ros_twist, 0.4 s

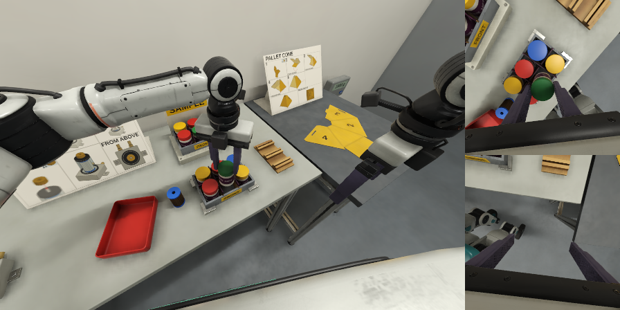R 290 -350 179, 0 0 -100, 32 -95 0, 128. L 432 -46 140, 0 0 -100, -45 -89 0, 50. Base. Camera 147 -14 517, 65 -12 -75, -18 -98 0

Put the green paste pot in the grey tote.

right_twist: {linear: {x: 0.000, y: 0.000, z: 0.000}, angular: {x: 0.00, y: 0.00, z: 0.00}}
right_gripper: {position: 0.128}
left_twist: {linear: {x: 0.000, y: 0.002, z: -0.096}, angular: {x: 0.00, y: 0.00, z: 0.00}}
left_gripper: {position: 0.041}
cmd_vel: {linear: {x: 0.000, y: 0.000}, angular: {z: 0.000}}
